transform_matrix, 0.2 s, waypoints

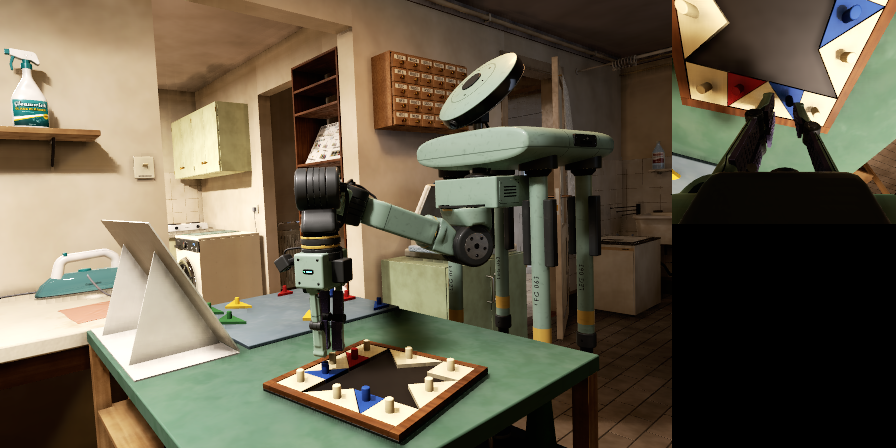R 803 179 61, 0 0 -100, 90 44 0, 24. Base. Camera 1194 773 294, -58 -81 -6, -81 58 -5
matrix: -0.445 0.896 0.004 0.803 0.896 0.445 -0.001 0.179 -0.002 0.003 -1.000 0.061; gripper: 0.024
base: 0.000 0.000 0.000

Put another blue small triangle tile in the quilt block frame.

matrix: -0.445 0.896 0.001 0.774 0.896 0.445 -0.001 0.155 -0.001 0.000 -1.000 0.067
